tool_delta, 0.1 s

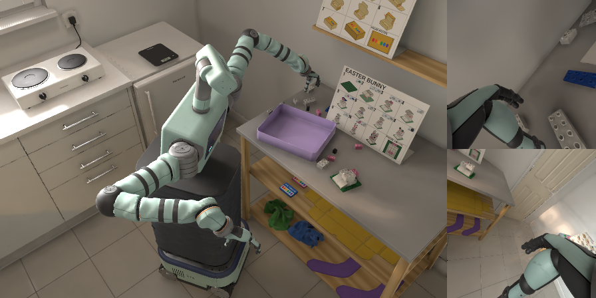R 7 1085 667, 0 100 0, 98 0 -19, 81, tips 13 -10 103, 18 89 104, 3 90 105. L 411 1221 1703, 0 100 0, -83 -1 -56, 70, tips 13 2 105, 18 -80 106, 3 -80 105. Base. Camera 1298, -3 70 72, 100 5 0

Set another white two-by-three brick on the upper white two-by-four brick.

R500500500t500500500i500500500m500500500 L461467509500500492501t500500500i500500500m500500500 B500500500
